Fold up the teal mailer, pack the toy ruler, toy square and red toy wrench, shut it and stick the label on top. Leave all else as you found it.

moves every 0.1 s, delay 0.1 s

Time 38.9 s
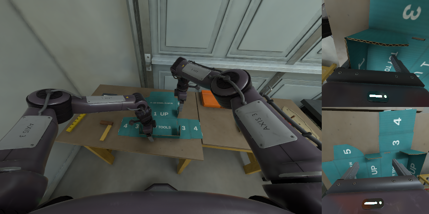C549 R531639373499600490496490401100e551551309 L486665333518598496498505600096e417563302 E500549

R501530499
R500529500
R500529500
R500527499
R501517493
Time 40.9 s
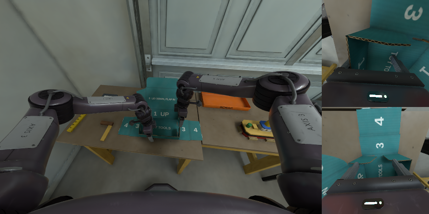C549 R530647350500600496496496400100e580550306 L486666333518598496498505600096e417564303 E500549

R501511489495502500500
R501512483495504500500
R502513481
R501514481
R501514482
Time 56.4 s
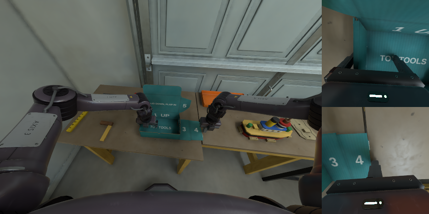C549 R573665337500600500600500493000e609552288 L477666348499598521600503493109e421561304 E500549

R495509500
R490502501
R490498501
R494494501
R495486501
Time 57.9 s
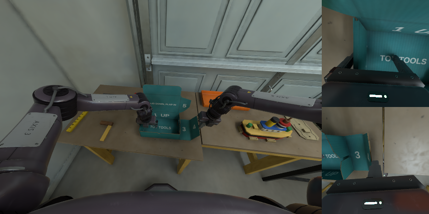C549 R561651338481598508598520492000e616550280 L477666348498598521600503492109e421561304 E500549

R489507501507502507500
R494504500504501505500
hold
R499500500
hold
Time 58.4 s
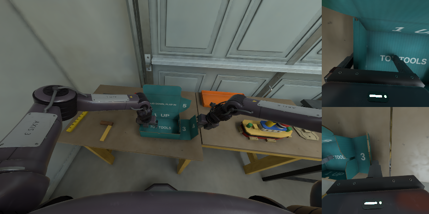C549 R557654338471594518595531492000e620553275 L477666348498598521600503492109e421561304 E500549

R497499500501500500500
R489489501507502499500
R479478503512504498522e502494496
R476474504514504495500e498492503
R476474506513504492540e491491514
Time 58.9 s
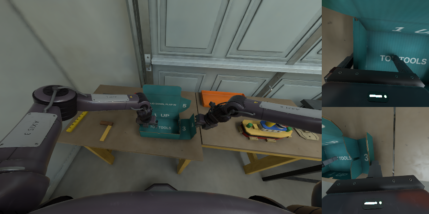C549 R553649339473592527595530492000e620552273 L477666348498598521600503492109e420561304 E500549

R474480507510503489540
R472485509507502489540
R472493510503501490540
R472500511501500492540
R472507510500500496540
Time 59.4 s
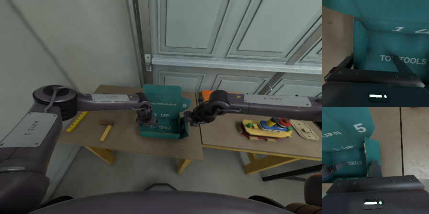C549 R539640342491590543599514492000e610547287 L477666348498598521600503493109e421561304 E500549

R473513509500500499540
R479517507500500500540
R485519505
R492520504500500498500e482507512
R498519503500500496487
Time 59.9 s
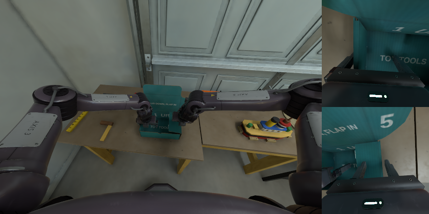C549 R527646345493590542599511492059e596551298 L477666348499598521600503493109e421561304 E500549

R501518502500501495500
R502518501500501495480
R502518500500500495500
R503518499500500495485
R501520498
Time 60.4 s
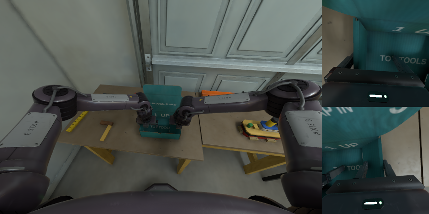C549 R527656346502590543600502491040e588554302 L477666348499598521600503493109e421561304 E500549

R500522498
R500516498
R501509498499500500469
R504502498
R504500498
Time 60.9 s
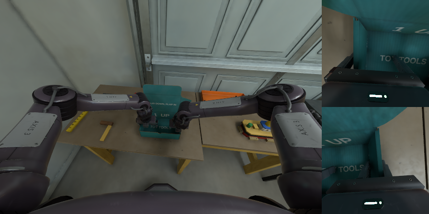C549 R527663346504591542600500491029e586558303 L477666348499598521600503493109e421561304 E500549

R504499498
R504499499
R501499499
hold
hold
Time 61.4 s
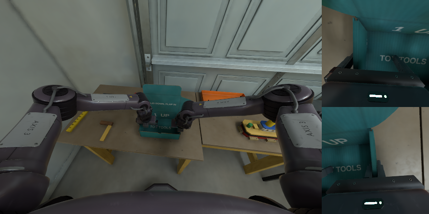C549 R530663345503591541600500492009e588558302 L477666348499598521600503492109e421561303 E500549

R499504499501500500496
R499509499
R499514499
R499518499
R499519499
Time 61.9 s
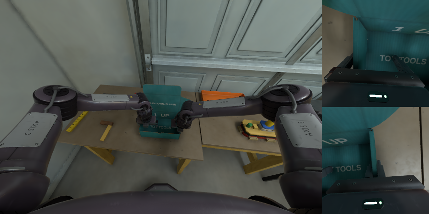C549 R530663346504591541600500492009e588558303 L477666349498598522600503493109e421562304 E500549

hold
hold
hold
hold
hold
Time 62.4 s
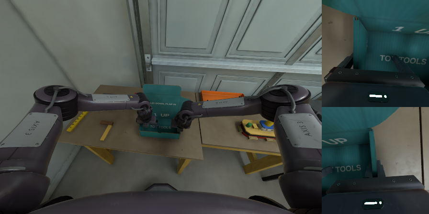C549 R530663347504591542600500492009e588559304 L477666349498598522600503493109e421562305 E500549

hold
R499519499
R499520499
R499521499
hold
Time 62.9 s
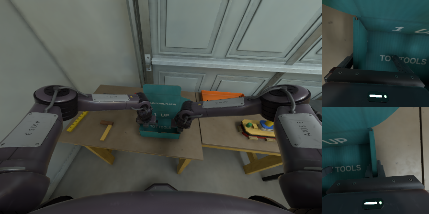C549 R530663347504591542600500492009e588559304 L477666350498598522600503493109e421562305 E500549

hold
R499513499501500500521 L499493495
R499502498 L498474491
R498481490e505488499 L497454489
R498457481e509476496 L494445483500500502460
R499441475501499501500e514468493 L483445481500500501460
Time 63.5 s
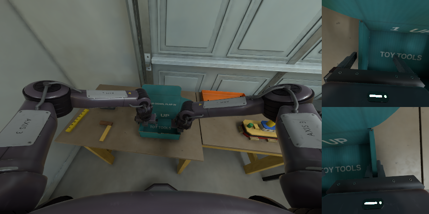C550 R529660342504591541600499492009e589556300 L476655343496598521600506493110e418555301 E500549

R503441473500496500500 L470454482499500500460
R506446480501485500500 L454474491498501500460
R509452488501473501500 L442492500497501500465
R511458493501466501500 L438500502496501499500e460498470
R512463495501464501500 L438500502496501499500e464498469
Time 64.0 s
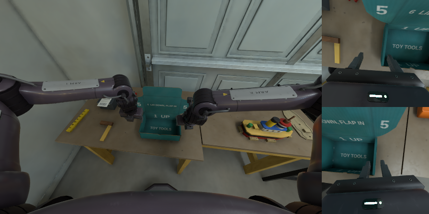C549 R532631333493590543599501514030e604541290 L457637339496598519599506492070e400546292 E500549

R512469495502463502500 L438499501496501500500e470501471
R511474494502463502500 L438499501497501500500e476500473
R511481494502463502500 L437500501497501500500
R511487495501463501500 L437500502497502500500
R512493496501463501500 L437499502497502500500
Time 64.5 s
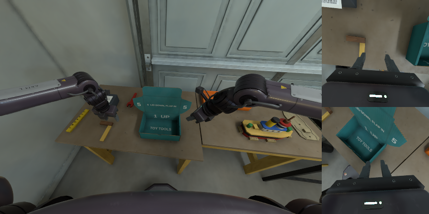C549 R538616331464588530567502574030e623542267 L423637340497599512599504489058e383546275 E500549

R512497496502463501500 L438499502497501499500
R512499495502463502500e496495506 L438499501497501499500
R512500494501466502500e492491512 L438499501496501500500
R508500495501479501500 L439499501496501500500
L439498502497502500500
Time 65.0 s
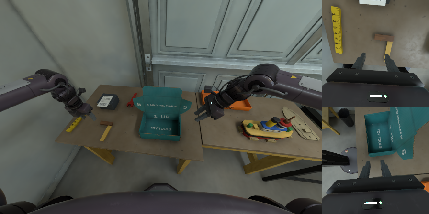C549 R545613328450587502506501600030e623540266 L388636341499600505599501487058e378547266 E500549

L438499500497502500500e510499517
L443498500498501500500e514498522
L465498501499501501500e511500517
L489498500
hold
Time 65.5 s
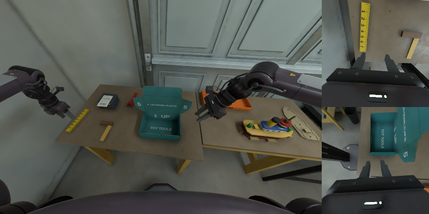C549 R545613328450586500499500600030e624540266 L359635341501600500599499484058e382546273 E500549

hold
hold
hold
R500499499 L500499498
R500499498
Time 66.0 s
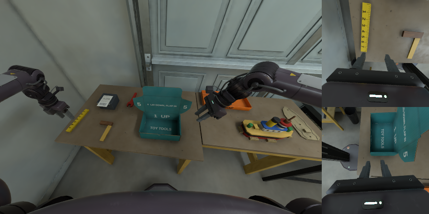C549 R545613328450586500499500600030e623540266 L359635341500600500599500484058e382546273 E500549

hold
L501499498
hold
hold
B501504498
B503515492
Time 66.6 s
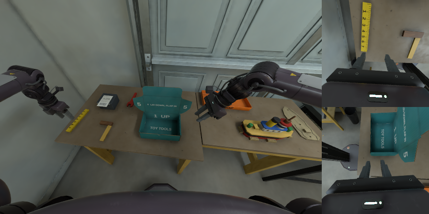C549 R545613328450586500499500600030e623540266 L358635341500600500599500484058e382546273 E500549

B505528485
B507538480
B507541479
B506535482
B504522489
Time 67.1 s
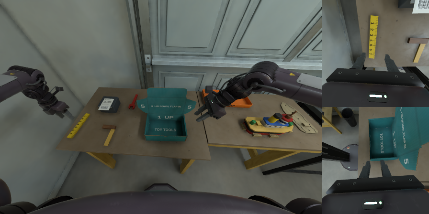C549 R545613328450587500499500600030e626540267 L358636341500600500599500484058e385546272 E500549

hold
hold
L507495497
hold
hold
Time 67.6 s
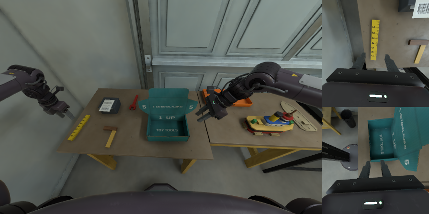C549 R545613328449586500500500600030e622540265 L358634341499600500599501484058e380546272 E500549

hold
R498499499500500499500
hold
hold
R503500499
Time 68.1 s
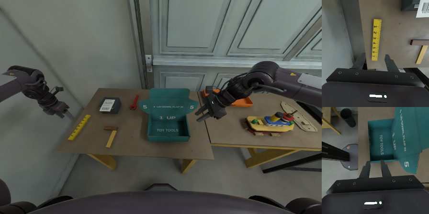C549 R545613327450587500499500600030e624540266 L359636341500600500599500484058e382546272 E500549

R511500499 L502505497
R535499499 L501520495
R557499499 L502531493
R565500498 L504534492
R563500505 L504529493
